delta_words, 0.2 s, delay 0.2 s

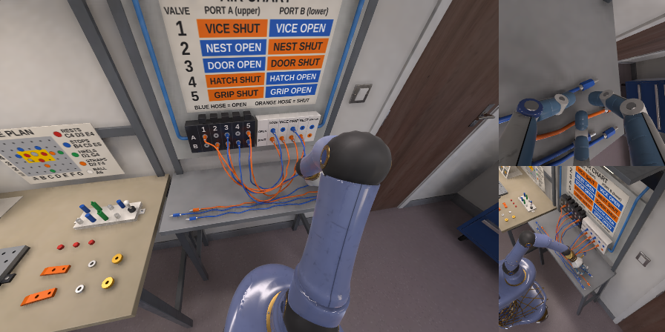R 334 577 556, 52 73 45, 84 -35 -42, 21, tips 0 -18 147, 16 9 146, -16 9 147. Base. Head -10 41. Camera 617, 0 66 75, 100 0 0

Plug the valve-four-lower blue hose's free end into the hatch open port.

R left 6 away 1 tipaway 0 close 1i499500500m500500500 B500500500
